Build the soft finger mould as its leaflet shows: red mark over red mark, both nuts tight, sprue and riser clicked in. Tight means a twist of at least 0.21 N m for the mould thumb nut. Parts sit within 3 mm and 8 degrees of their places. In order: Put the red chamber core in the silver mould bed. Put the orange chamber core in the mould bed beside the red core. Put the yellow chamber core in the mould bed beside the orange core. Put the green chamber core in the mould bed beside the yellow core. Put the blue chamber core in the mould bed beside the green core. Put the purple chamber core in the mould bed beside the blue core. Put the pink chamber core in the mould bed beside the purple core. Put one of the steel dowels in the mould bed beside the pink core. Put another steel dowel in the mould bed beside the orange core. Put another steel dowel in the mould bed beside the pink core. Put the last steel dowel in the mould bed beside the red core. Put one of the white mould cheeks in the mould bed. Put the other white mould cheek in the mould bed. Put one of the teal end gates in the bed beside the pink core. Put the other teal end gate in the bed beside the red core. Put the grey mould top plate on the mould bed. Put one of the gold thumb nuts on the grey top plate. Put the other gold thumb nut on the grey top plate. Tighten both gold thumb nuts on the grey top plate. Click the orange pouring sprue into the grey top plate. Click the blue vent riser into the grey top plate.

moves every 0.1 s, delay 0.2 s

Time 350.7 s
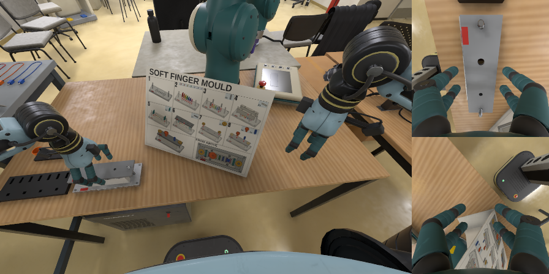C553 R565583310500600500440500420045t519470631i519531631m481531631r481469631e625550268 L417614307500600500488500599070t519543631i519457631m481456631r481543631e376549243

R546523539501518500500t500503500i500496500m500496500r500504500 L511446468t500495500i500506500m500505500r500495500
R547523540501519499500t500508498i500489497m500489497r500511497 L512445466t500495500i500505500m500505500r500495500
R547524541501519499500t500501500i500500501m500500501r500500501 L510451470i500503499m500503499r500497499
R547525541501518499500t500506498i500491497m500491497r500509497 L508460475t500495499i500508498m500509498r500491498
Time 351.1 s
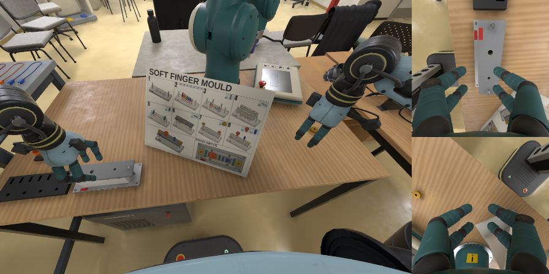C553 R578591323499600499426499433023t519480630i519519630m481519630r481481630e626550265 L420598300500600501488499599043t519529631i519470631m481469631r481530632e375547237

R547524541502518499500t500497501i500504502m500504502r500496502 L505475484t500498499i500503499m500503499r500497499
R547524541502518499500 Lt500495499i500507499m500507499r500493499
R547524541502519498500 Lt500502501i500499501m500499501r500502501
R547524541501519498500 Lr500502501
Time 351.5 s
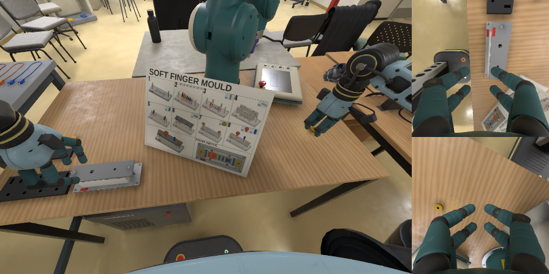C553 R595599338499600499413498451014t519484630i519514629m481514629r481486629e625553268 L423583291500600501488499599033t519524630i519475630m481475630r481525630e375545233

R546524541502519499500
R544523539502518499500 Lt500501500
R537522532502515498500
R527520523501511498500
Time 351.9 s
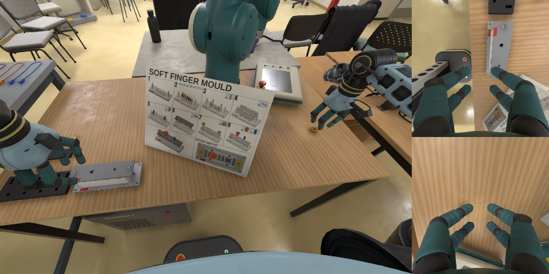C553 R612608353499600499404499473023t519480631i519519631m481519631r481481631e620558277 L423583290500600500488500599035t519526631i519475631m481475631r481525631e375545233

R515513513
R506506505
hold
hold
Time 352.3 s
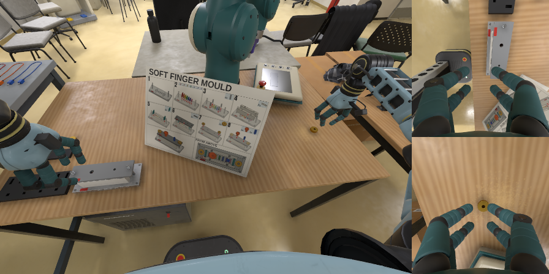C553 R623616362499600499401499487023t519480631i519520631m481520631r481480631e613561286 L423583290500600500488500599035t519526631i519474631m481475631r481526631e375545233

hold
hold
hold
R499499499
hold
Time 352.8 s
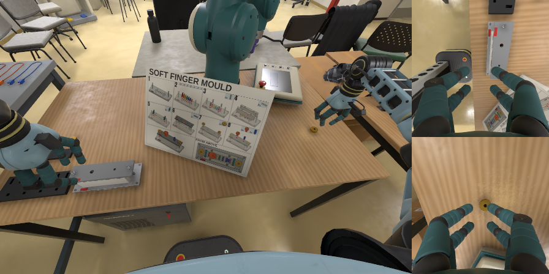C553 R623616363500600500401500488023t519480631i519520631m481520631r481480631e613561287 L423583290500600500488500599035t519526631i519474631m481475631r481526631e375545233

R498499499
hold
R499499499
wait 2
R498507499
R495516498
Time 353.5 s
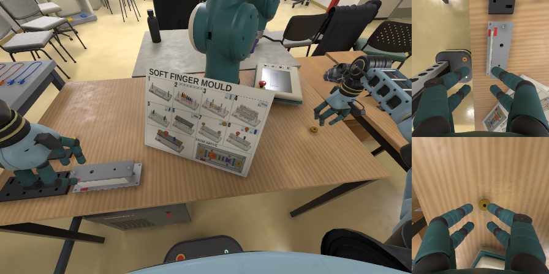C553 R623616363500600500401500488023t519480631i519520631m481520631r481480631e613561286 L423583290500600500488500599035t519526631i519474631m481475631r481526631e375545233

R493524498
R493526497
R495523498
R497517498
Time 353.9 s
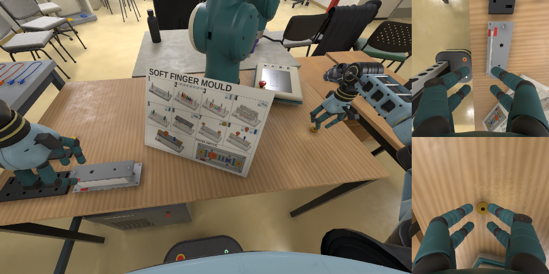C553 R621622362500600500401500488023t519480631i519520631m481520631r481480631e613562286 L423583290500600500488500599035t519526631i519474631m481475631r481526631e375545233

R499513499
R500511499
R500507499
hold
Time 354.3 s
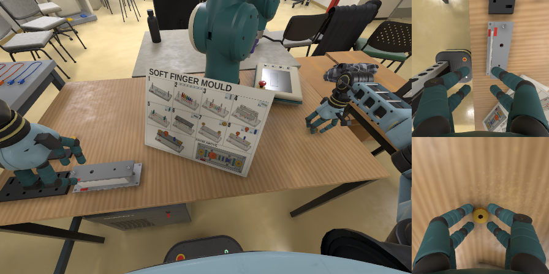C553 R620629362500600500401500488023t519480631i519520631m481520631r481480631e612565286 L423583290500600500488500599035t519526631i519474631m481475631r481526631e375545233

hold
Rt500504500i500495500m500495500r500505500
hold
Rt500504500i500495500m500495500r500506500
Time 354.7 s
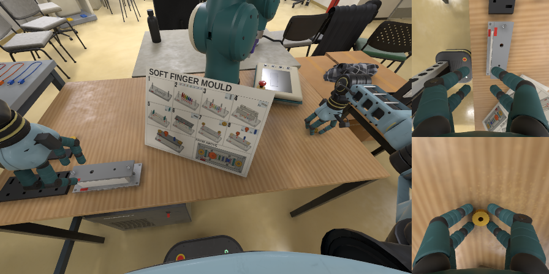C553 R621630362500600500401500488023t519480631i519519631m481519631r481481631e612566286 L423583290500600500488500599035t519526631i519474631m481475631r481526631e375545233

Rt500504500i500494500m500494500r500506500
Rt500504500i500495500m500495500r500505500
Rt500504500i500495500m500494500r500506500
Rt500504500i500499500m500497500r500501500
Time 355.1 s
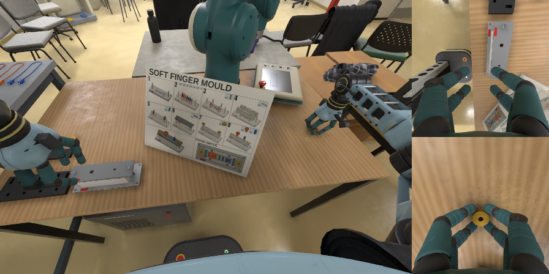C553 R621630362500600500401500488011t519486631i519513631m481513631r481487631e612565286 L423583290500600500488500599035t519526631i519474631m481475631r481526631e375545233

Rt500501500i500498499m500498499r500502499
Rt500503499i500493497m500493497r500507497
Rt500504498i500490496m500490496r500510496
Rm500491496
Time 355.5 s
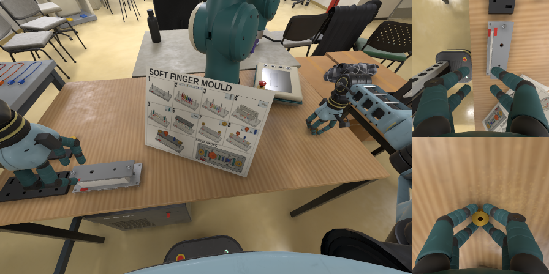C553 R621630362500600500401500488007t519488631i519512632m481511632r481489632e612565286 L423583290500600500488500599035t519526631i519474631m481475631r481526631e375545233

Ri500494498m500495498r500506498
Rt500502499r500506497
hold
hold
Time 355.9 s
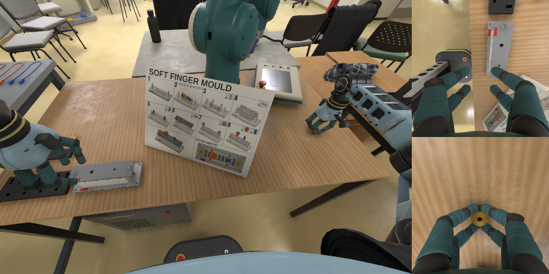C553 R621630362500600500401500488003t519490630i519508630m481507630r481491631e612565286 L423583290500600500488500599035t519526631i519474631m481475631r481526631e375545233

R496490494
R491480487500498500500
R483470475501495500500
R475466465500493500500i500494497m500495497r500507497
